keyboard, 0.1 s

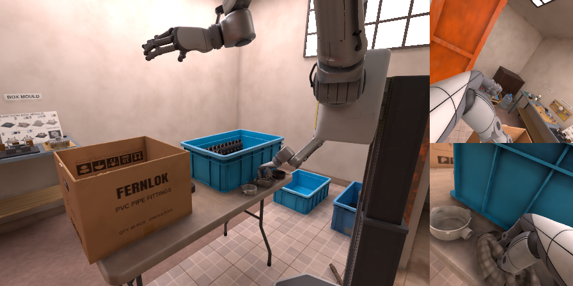R 288 590 1213, -15 97 -20, -80 0 60, 0, tips 16 38 135, 28 51 135, 7 53 136, -11 47 60. L -150 -94 697, -73 37 58, 65 9 76, 104, tips 9 10 133, 25 -112 135, 7 -113 135, -11 -113 131. Base. Camera 612, 0 26 96, 100 1 0

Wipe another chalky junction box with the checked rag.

R> d7 w7 L> s1
